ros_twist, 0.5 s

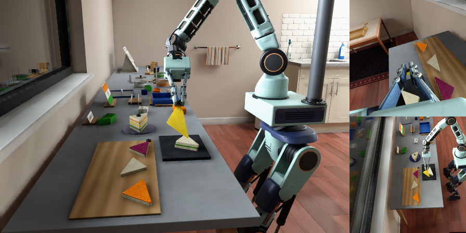R 450 183 1049, 8 79 -61, 100 -10 1, 11. Base. Camera 617 1177 1270, -15 -95 -27, -99 15 0

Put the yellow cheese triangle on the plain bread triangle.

twist: {linear: {x: -0.080, y: -0.042, z: -0.045}, angular: {x: -0.05, y: 0.01, z: 0.16}}
gripper: {position: 0.010}
cmd_vel: {linear: {x: 0.000, y: 0.000}, angular: {z: 0.000}}
